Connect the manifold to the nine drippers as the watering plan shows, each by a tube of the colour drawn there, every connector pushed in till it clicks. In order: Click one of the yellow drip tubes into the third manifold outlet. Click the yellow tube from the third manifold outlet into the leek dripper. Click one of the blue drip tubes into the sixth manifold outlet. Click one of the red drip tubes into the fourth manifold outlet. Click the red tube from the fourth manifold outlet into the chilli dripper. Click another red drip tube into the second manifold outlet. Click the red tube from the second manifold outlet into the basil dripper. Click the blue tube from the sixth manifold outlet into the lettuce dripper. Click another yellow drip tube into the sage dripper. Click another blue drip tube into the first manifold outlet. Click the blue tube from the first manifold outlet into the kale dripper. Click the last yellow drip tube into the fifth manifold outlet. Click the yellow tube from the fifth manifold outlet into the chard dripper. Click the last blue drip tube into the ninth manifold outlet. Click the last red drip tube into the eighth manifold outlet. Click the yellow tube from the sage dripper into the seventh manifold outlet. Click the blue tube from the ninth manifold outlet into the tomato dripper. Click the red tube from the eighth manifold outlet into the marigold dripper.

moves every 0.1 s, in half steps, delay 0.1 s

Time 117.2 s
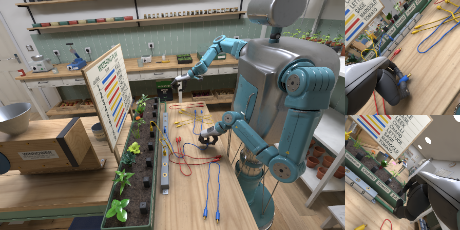C533 R499620512464593499407464497012t517528606i518566608m506544574e583558566 L537661419500600501598500482000t517465605i519443608m506456563e596629352

L503508530
L505510528
L505508524t503489495i502511494
L503504514t500498499i500502499
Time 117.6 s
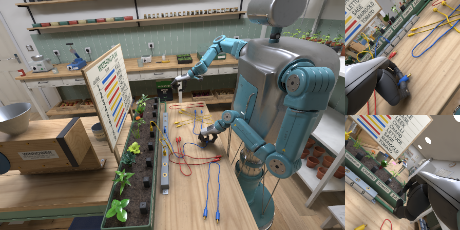C533 R499620512464593499407464497012t517528606i518566608m506544574e583558566 L537663425500600501598500482000t517465605i519443608m506456563e596630356

Lt500501500i499500500
Lt500502500i499499500
Li499499499
Lt500503500i500498499
